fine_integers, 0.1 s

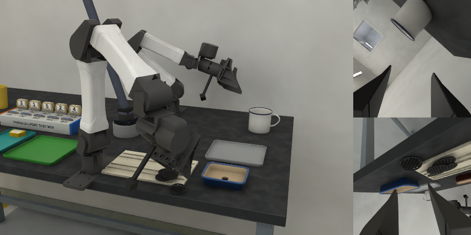R 338 -320 61, 24 69 -69, -94 35 2, 57. L 343 305 134, 96 -15 -23, 2 87 -49, 75. Camera 640 -1077 487, -36 88 -32, 93 38 1
33770,-31955,6092,-13652,19896,6122,5718,34309,30508,13434,-3420,17951,-4860,7500

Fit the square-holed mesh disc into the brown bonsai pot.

34064,-32109,5870,-14936,19575,6014,5718,34309,30511,13434,-3421,17951,-4859,7500
